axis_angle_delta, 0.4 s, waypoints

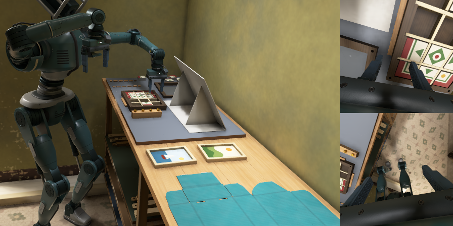R 398 -124 1175, 0 0 -100, 0 -100 0, 110. L 357 413 930, 0 0 -100, -60 -80 0, 59. Base. Camera 1409 -1195 1590, -47 80 -38, 84 53 8

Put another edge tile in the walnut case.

right position: 0.0 0.0 0.0
left position: -4.9 14.0 0.0; rotation: -0.06 -0.04 1.00 2.5
base: 0.0 0.0 0.0
